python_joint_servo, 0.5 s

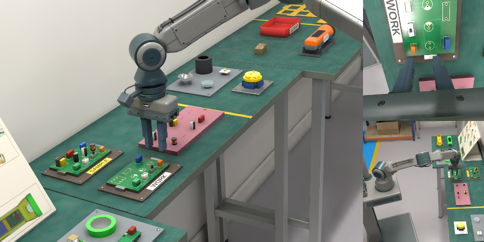R joints -146 -63 -123 82 -56 65 138, 663 -18 62, 1 0 -100, 97 -26 1, 27. Torso joints 511. Camera 228 1155 700, 27 -86 -42, -96 -27 -7
arm.servo_j([-2.557, -1.107, -2.148, 1.428, -0.978, 1.130, 2.405])
arm.gripper.move(0.027)
torso.move(0.511)

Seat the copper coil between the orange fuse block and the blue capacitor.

arm.servo_j([-2.406, -1.111, -2.155, 1.436, -0.987, 1.125, 2.262])
